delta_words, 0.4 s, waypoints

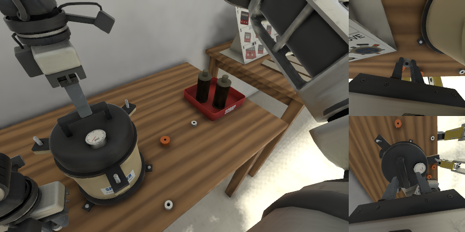R -183 213 253, 0 100 0, 59 0 -81, 48. L -254 422 97, 0 100 0, 93 0 36, 20. Base. Camera 506, 0 70 71, 100 0 0

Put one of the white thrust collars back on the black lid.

R right 81 down 14 near 42 tipaway 0 L left 39 up 98 away 37 tipnear 1 ccw 14 close 20 B500500500
